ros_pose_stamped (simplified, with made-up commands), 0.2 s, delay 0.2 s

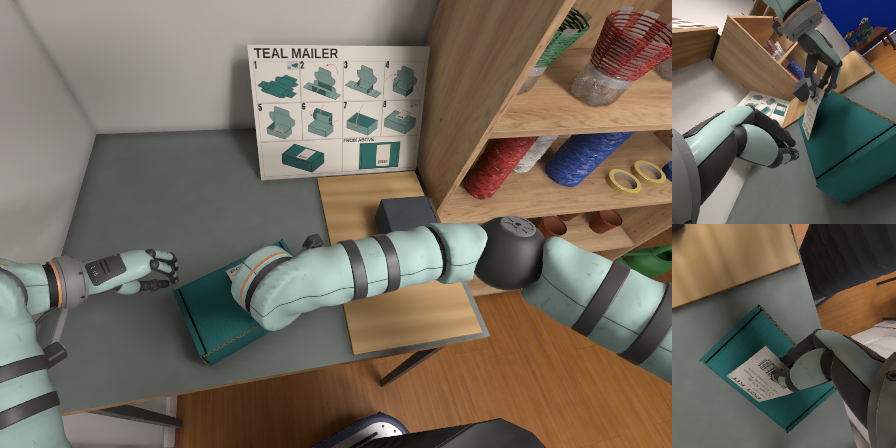R 485 125 123, 80 11 -59, -58 -8 -81, 0, tips 13 35 104, 17 41 105, 4 42 105. L 542 259 147, 9 -36 -93, -20 91 -37, 2, tips 13 -32 105, 18 -46 105, 3 -47 105. Base. Camera 253 164 654, 47 -32 -82, -43 -90 11
right_pose: {position: {x: 0.4850, y: 0.1247, z: 0.1232}, orientation: {x: -0.670, y: 0.588, z: -0.299, w: 0.341}}
right_gripper: {position: 0.0000}
right_thumb: {thumb_x: 0.0130, thumb_y: 0.0347, thumb_z: 0.1035}
right_index: {index_x: 0.0173, index_y: 0.0411, index_z: 0.1051}
right_middle: {middle_x: 0.0043, middle_y: 0.0418, middle_z: 0.1051}
left_pose: {position: {x: 0.5420, y: 0.2587, z: 0.1467}, orientation: {x: -0.109, y: 0.976, z: -0.187, w: 0.023}}
left_gripper: {position: 0.0021}
left_thumb: {thumb_x: 0.0130, thumb_y: -0.0317, thumb_z: 0.1047}
left_index: {index_x: 0.0177, index_y: -0.0461, index_z: 0.1051}
left_middle: {middle_x: 0.0034, middle_y: -0.0467, middle_z: 0.1047}
base: {forward: 0.0000, left: 0.0000, turn_left: 0.000}

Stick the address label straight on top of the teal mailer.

right_pose: {position: {x: 0.4831, y: 0.1250, z: 0.1085}, orientation: {x: -0.668, y: 0.591, z: -0.300, w: 0.339}}
right_gripper: {position: 0.0002}
right_thumb: {thumb_x: 0.0177, thumb_y: 0.0643, thumb_z: 0.0857}
right_index: {index_x: 0.0155, index_y: 0.0189, index_z: 0.0924}
right_middle: {middle_x: 0.0042, middle_y: 0.0306, middle_z: 0.0986}
left_pose: {position: {x: 0.5438, y: 0.2127, z: 0.1343}, orientation: {x: -0.109, y: 0.976, z: -0.187, w: 0.023}}
left_gripper: {position: 0.0018}
left_thumb: {thumb_x: 0.0129, thumb_y: -0.0321, thumb_z: 0.1039}
left_index: {index_x: 0.0180, index_y: -0.0468, index_z: 0.1055}
left_middle: {middle_x: 0.0034, middle_y: -0.0468, middle_z: 0.1045}
base: {forward: -0.0001, left: -0.0002, turn_left: 0.000}
